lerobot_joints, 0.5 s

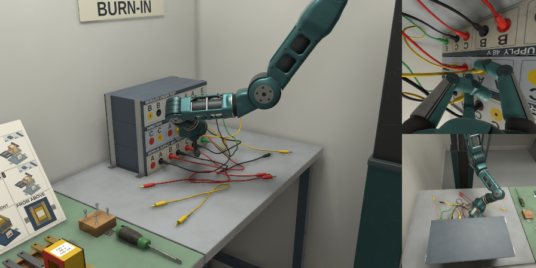R joints -26 25 58 -47 -105 22, 564 12 971, 65 -60 -47, 76 51 40, 29, tips 0 30 106, 17 10 153, -17 10 153. Torso joints 836. Base. Camera -256 1079 1441, 55 -77 -34, -82 -58 -1
{"j1.pos": -25.5, "j2.pos": 25.0, "j3.pos": 57.9, "j4.pos": -47.3, "j5.pos": -104.8, "j6.pos": 21.9, "grip.pos": 20, "thumb_x.pos": 0.0, "thumb_y.pos": 29.6, "thumb_z.pos": 106.0, "index_x.pos": 17.2, "index_y.pos": 9.9, "index_z.pos": 152.6, "middle_x.pos": -17.0, "middle_y.pos": 9.8, "middle_z.pos": 152.8, "t1.pos": 835.6, "forward.pos": 0.0, "left.pos": 0.0, "turn_left.pos": 0.0}

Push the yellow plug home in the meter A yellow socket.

{"j1.pos": -25.6, "j2.pos": 24.8, "j3.pos": 58.2, "j4.pos": -47.3, "j5.pos": -104.9, "j6.pos": 21.8, "grip.pos": 13, "thumb_x.pos": 0.0, "thumb_y.pos": 29.5, "thumb_z.pos": 106.1, "index_x.pos": -11.2, "index_y.pos": -6.3, "index_z.pos": 134.2, "middle_x.pos": 11.7, "middle_y.pos": -6.6, "middle_z.pos": 134.3, "t1.pos": 835.6, "forward.pos": 0.1, "left.pos": 0.0, "turn_left.pos": 0.0}
